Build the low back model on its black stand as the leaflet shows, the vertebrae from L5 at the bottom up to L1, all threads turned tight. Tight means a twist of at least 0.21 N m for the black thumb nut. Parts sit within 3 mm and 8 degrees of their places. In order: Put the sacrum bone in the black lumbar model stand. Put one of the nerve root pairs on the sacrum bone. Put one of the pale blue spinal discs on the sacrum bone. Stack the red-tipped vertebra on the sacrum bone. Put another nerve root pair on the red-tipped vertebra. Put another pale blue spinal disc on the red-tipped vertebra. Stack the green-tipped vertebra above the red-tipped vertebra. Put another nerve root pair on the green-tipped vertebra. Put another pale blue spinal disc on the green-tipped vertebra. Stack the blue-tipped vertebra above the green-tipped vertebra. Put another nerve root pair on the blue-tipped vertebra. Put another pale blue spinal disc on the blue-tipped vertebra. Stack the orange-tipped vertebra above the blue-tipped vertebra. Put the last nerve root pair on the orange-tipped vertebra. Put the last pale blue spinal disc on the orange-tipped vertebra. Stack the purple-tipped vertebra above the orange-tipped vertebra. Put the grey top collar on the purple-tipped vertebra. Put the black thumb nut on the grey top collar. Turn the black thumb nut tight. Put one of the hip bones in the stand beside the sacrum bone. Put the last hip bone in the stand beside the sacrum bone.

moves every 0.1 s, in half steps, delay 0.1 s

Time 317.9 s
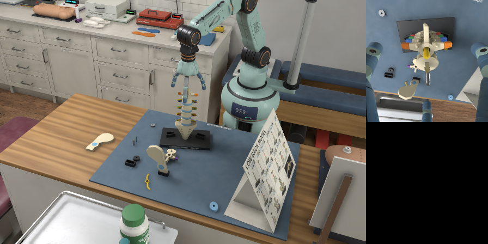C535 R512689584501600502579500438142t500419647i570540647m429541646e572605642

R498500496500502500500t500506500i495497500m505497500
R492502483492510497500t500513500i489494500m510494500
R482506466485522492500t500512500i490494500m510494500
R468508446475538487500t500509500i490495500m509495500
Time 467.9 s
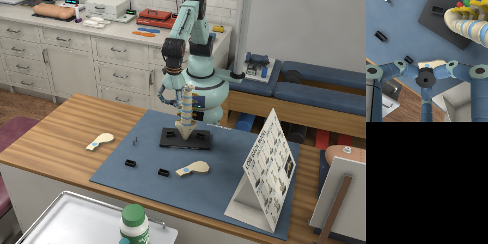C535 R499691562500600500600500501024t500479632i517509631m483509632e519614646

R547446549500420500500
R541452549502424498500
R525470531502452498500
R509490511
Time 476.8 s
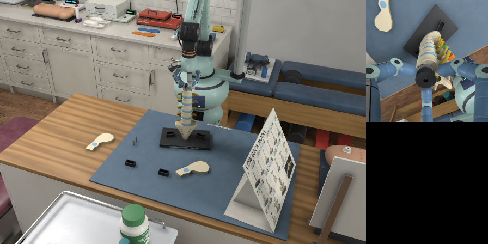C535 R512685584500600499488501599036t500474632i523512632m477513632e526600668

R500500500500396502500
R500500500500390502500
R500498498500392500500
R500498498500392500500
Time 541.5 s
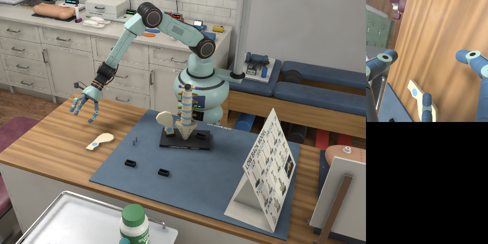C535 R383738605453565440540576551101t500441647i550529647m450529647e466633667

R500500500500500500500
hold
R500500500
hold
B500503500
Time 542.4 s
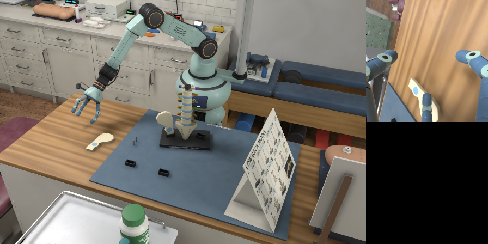C535 R387738604453565440540576551101t500441647i550529647m450529647e469634666

B499531500
B498532500
B498534500
B499535501
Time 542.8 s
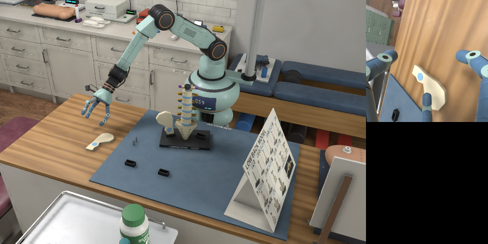C535 R400738600453565440540576551101t500441647i550529647m450529647e481634662

B499534501
B499531500
B499528500
B499523500
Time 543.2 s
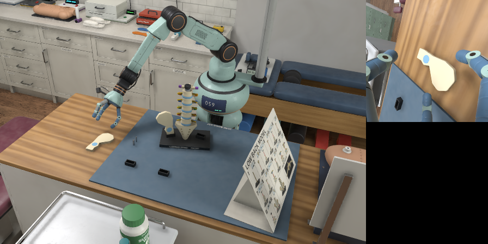C535 R414738595453565440540576551101t500441647i550529647m450529647e495634657

B499517500
B499511500
hold
hold
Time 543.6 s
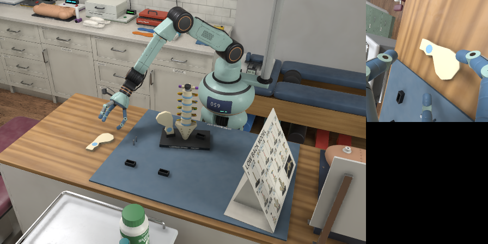C535 R420738593453565440540576551101t500441647i550529647m450529647e502634655

hold
hold
hold
R502518502
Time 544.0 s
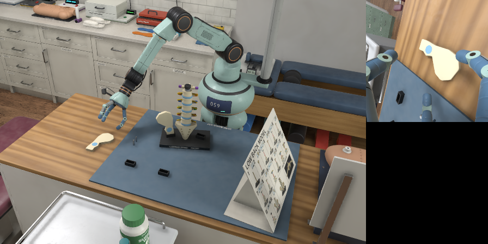C535 R419738593453565440540576551101t500441647i550529647m450529647e502634655

R502536504
R502542504
R502538504
R502524502500502500500
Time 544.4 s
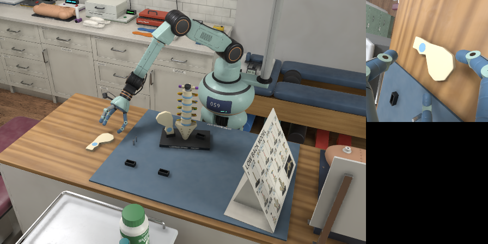C535 R420745594453565440540576551101t500441647i550529647m450529647e500637654

hold
hold
hold
R493512491500498500500
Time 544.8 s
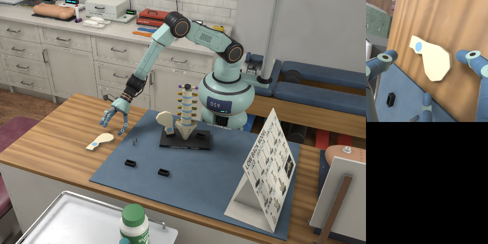C535 R420748594453565440541576550101t500441647i550529647m450529647e499639653

R484524480
R480528476502498498500
R482524476
R486522480
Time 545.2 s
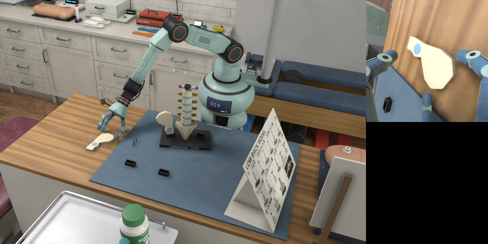C535 R417752590454566440541575552101t500441647i550529647m450529647e497644651

R490518483
R493510489
hold
Ri501503500m500502500
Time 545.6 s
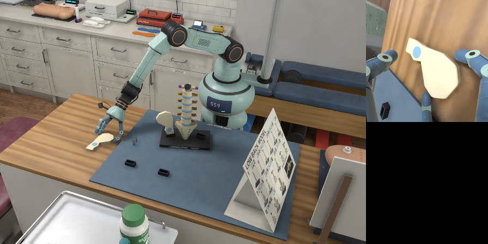C535 R415755587454566440540575552100t500441647i550527647m449528647e496649650

R500506500t500506500i494499500m506498500
Rt500513500i489495500m511495500
Rm511495500
Ri494498500m506498500
Rt500504500i500501500m500501500
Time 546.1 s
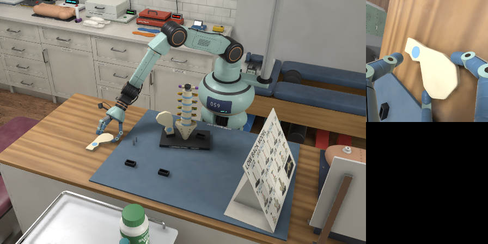C535 R415755587454566440541575552082t500452647i543523647m456524647e496649649

Rt500501500i497500500m503500500
Rt500507499i488495499m512495499
Rt500514497i478489496m521489496
Rt500518495i472485492m528485492
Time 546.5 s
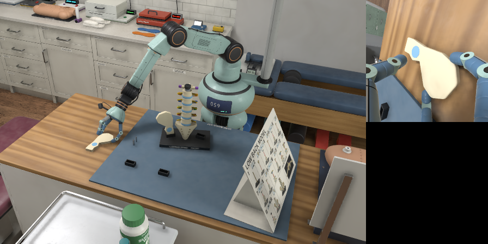C535 R415755587454566440541575552076t500459646i543522647m457523647e496649649

hold
Rt500504499i475492494m525492494
Rt500485503i495506499m506506499
Rt500484503i494508499m506507499
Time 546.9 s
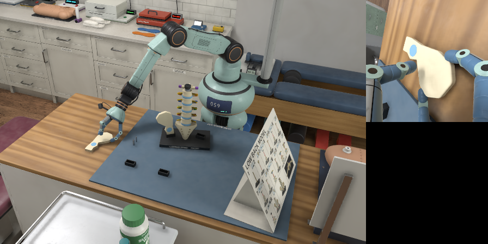C535 R415756587454566440541575552062t500472642i542514646m458515646e496649649

Ri493508499m507507499
Ri491503498m509503498
R500500500i490501498m510501498
Ri489500498m511499498
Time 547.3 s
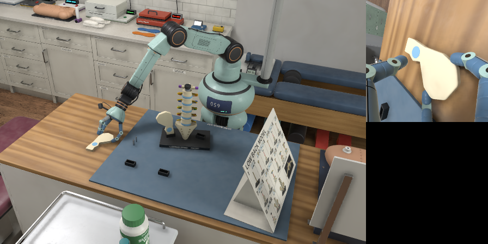C535 R415755587454566440540575552078t500458645i543524645m457524645e496649649

Ri488499499m512498499
R500498500i486498499m513497499
R500490500i485497498m514496498
R500480500m516496498
R500476500i484496498m517495498
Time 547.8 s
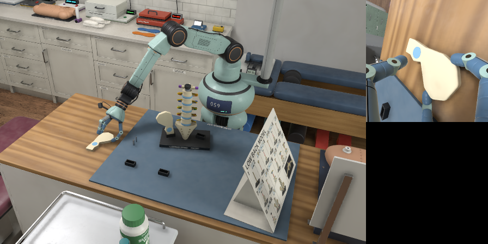C535 R415754587454566440540575552078t500458645i542525645m457525645e496649650

R500474500i483495498m518495498
R500466500i481494497m518494497
R502458496500496502500i480494497m519494497
R511448471501482510500i479494497m520494497
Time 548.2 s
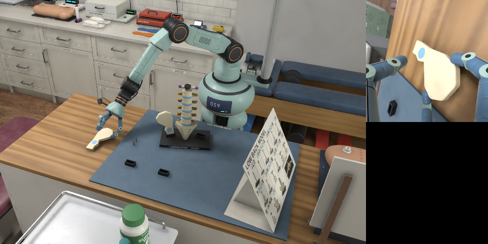C535 R415748587454566440540575552077t500458645i542524645m458523645e498645650

R524446442504464521500i479494496m521494497
R537450417505450529500i478494496m522494496
R549458405506440535500i477494496m523494496
R559462402504436541500i476494495m524495495
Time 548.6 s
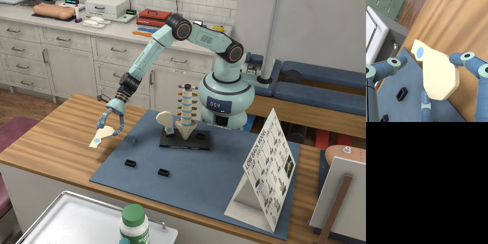C535 R421736573463561430510578562076t500458645i542523645m458522645e501641649

R564464406501434542500i475494495m525495495
R574464409501434542500i474494495m526495495
R579466416501434542500i474493494m527495494
R583468422499434544500i473493494m528494494
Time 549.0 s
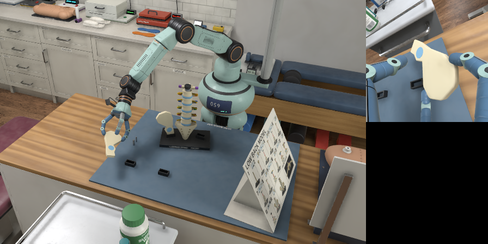C535 R436729552483554418457571556076t500458645i541522645m458522645e504642643

R588472427495432544500i472494494m529494494
R596472432493430546500i471494493m530494493
R599474440493430548500m531494493
R602476449491430545500i470494492m532494492
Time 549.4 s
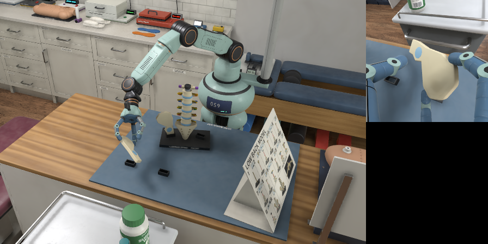C535 R457722536509551414415549520075t500458645i541521645m458522645e508644637

R603478457489430545500i469494492
R602482465487430543500m533494492
R606484471485428543500i468494491m534494491
R605486479485428543500i467494491m535494491
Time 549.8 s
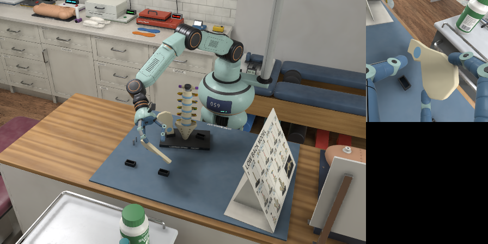C535 R480718527535552422406517469075t500458645i541521645m458522645e512645632

R600488489484428540500m536494490
R595490496482426538500i466495490
R586492501482432534500i465495490m537494489
R552496502490458521500i464495489m538494489
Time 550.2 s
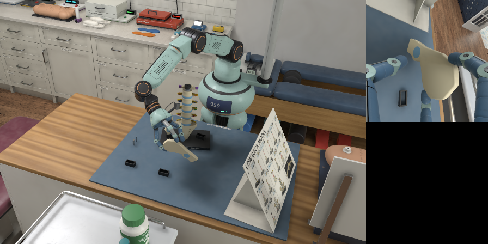C535 R502716525556557441436484425075t500458645i541521645m458522645e517647626

R518498502m539493488
R502500502500496500500i463494489
Ri462494488m540493487
Rm541493487
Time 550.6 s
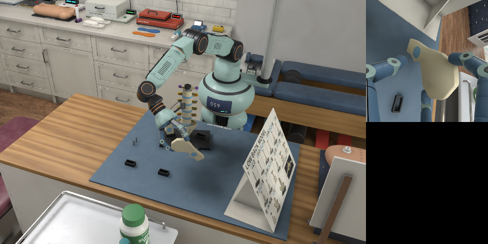C535 R507715526560560446448479418075t500458645i541521645m458522645e519648624

Ri461494487m541493486
Ri460494487m542493486
R504500500498496502500i460494486m543493485
R536498506491470513500i459494486
R567496511483440526500m544493484
